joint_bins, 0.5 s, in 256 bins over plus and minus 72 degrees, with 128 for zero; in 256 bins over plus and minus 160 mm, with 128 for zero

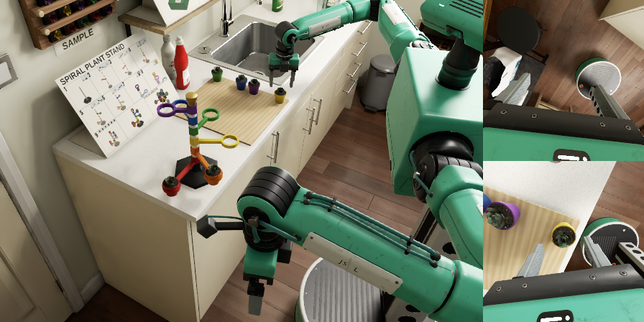R joints 104 79 -114 112 -91 80 112, 487 -459 94, 0 0 -100, -98 -18 0, 68. L joints 5 107 10 104 111 -100 16, 435 546 335, 0 0 -100, 0 -100 0, 110. Torso joints 701. Base. Camera 415 933 979, 11 -72 -69, -98 -18 3

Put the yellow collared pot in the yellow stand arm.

121 126 126 126 124 120 129 158 128 128 128 128 128 128 128 255 128 128 128 128
